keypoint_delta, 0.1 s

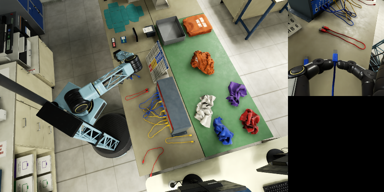R -226 1564 835, 38 69 -61, -75 -15 -64, 6, tips 0 -18 158, 30 124 157, 0 12 160, -30 121 160. Camera 1659, -5 93 37, 100 5 0

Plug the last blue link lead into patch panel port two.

R500476500495499496505501504t500507495i500502498m500489493r500505496
